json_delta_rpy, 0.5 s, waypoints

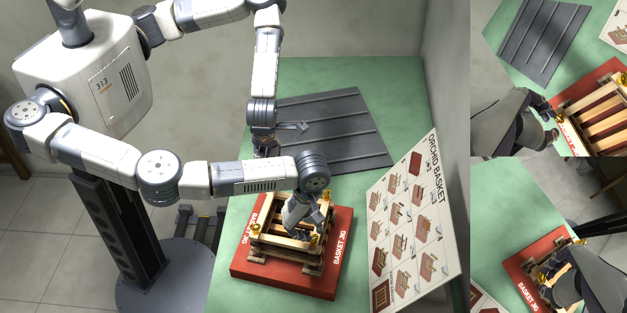R 670 -26 206, 36 30 -88, -77 -44 -47, 17, tips 15 31 124, 23 62 125, 7 63 125, -10 41 62, -22 40 57. L 484 105 206, 5 -47 -88, 23 -85 47, 18, tips 15 -30 125, 24 -63 125, 6 -63 125, -10 -41 62, -22 -40 56. Base. Camera 968 -679 1198, -43 57 -70, 86 49 -12

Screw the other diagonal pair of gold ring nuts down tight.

{"right": {"position": {"x": 5.7, "y": 4.4, "z": 0.4}, "rotation": {"roll": -0.3, "pitch": -0.1, "yaw": 66.4}, "thumb": {"thumb_x": 0.1, "thumb_y": -0.4, "thumb_z": 0.8}, "index": {"index_x": 0.0, "index_y": 1.0, "index_z": 0.0}, "middle": {"middle_x": 0.0, "middle_y": -0.1, "middle_z": 0.8}, "ring": {"ring_x": 0.0, "ring_y": 0.0, "ring_z": 3.1}, "little": {"little_x": 0.0, "little_y": 0.0, "little_z": 2.0}}, "left": {"position": {"x": 3.2, "y": -7.1, "z": 0.2}, "rotation": {"roll": -0.3, "pitch": 0.4, "yaw": 66.1}, "thumb": {"thumb_x": 0.0, "thumb_y": 0.2, "thumb_z": 0.0}, "index": {"index_x": 0.0, "index_y": -0.1, "index_z": 0.0}, "middle": {"middle_x": 0.0, "middle_y": -0.4, "middle_z": 0.8}, "ring": {"ring_x": 0.0, "ring_y": 0.9, "ring_z": 3.9}, "little": {"little_x": 0.9, "little_y": 1.0, "little_z": 3.8}}}
